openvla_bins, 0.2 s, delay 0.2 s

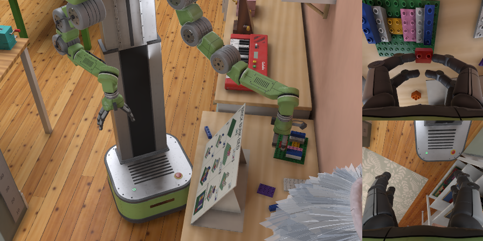R -292 1 1957, 2 73 68, 93 -26 25, 126, tips 18 -74 147, 18 74 147, -18 74 147, -18 -74 147. L 414 98 1836, 2 74 68, -31 65 -70, 27, tips 18 23 131, 18 -20 131, -18 -13 129, -18 13 129. Base. Camera 2109, -2 -73 -68

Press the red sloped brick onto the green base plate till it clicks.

128 128 128 128 128 128 255 128 128 128 128 128 128 128 128 128 128 128 128 127 128 129 127 129 127 24 128 128 128 128 128 128 128 128 128 128 128 128 128 128 128
